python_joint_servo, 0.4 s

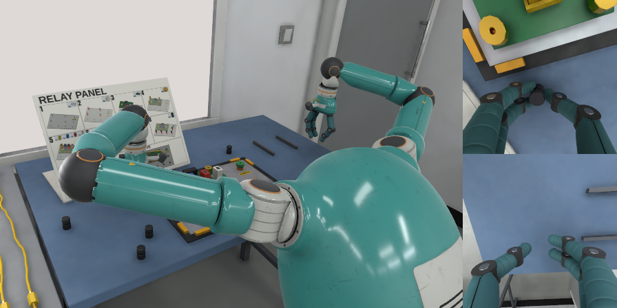R joints 107 98 -52 120 112 -102 53, 415 -311 117, 0 1 -100, 100 -1 0, 24, tips 0 -21 145, 12 20 146, -12 20 146. L joints 114 90 -78 108 102 -86 24, 495 320 23, 1 -1 -100, -94 33 -1, 7, tips 0 13 145, 12 -14 147, -12 -9 146. Torso joints 350. Base. Camera -335 650 623, 70 -55 -46, -58 -81 8
right.servo_j([1.863, 1.709, -0.906, 2.088, 1.961, -1.777, 0.926])
right.gripper.move(0.024)
right.move_thumb(0.000, -0.021, 0.145)
right.move_index(0.012, 0.020, 0.146)
right.move_middle(-0.012, 0.020, 0.146)
left.servo_j([1.983, 1.578, -1.366, 1.888, 1.776, -1.507, 0.424])
left.gripper.move(0.007)
left.move_thumb(0.000, 0.013, 0.145)
left.move_index(0.012, -0.014, 0.147)
left.move_middle(-0.012, -0.009, 0.146)
torso.move(0.350)
base.move(0.000, 0.000, 0.000)

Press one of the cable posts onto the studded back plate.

right.servo_j([1.863, 1.707, -0.907, 2.087, 1.960, -1.777, 0.927])
left.servo_j([2.053, 1.641, -1.286, 2.050, 1.862, -1.598, 0.482])
left.gripper.move(0.000)
left.move_thumb(0.000, -0.003, 0.138)
left.move_index(0.012, 0.003, 0.140)
left.move_middle(-0.012, -0.001, 0.143)
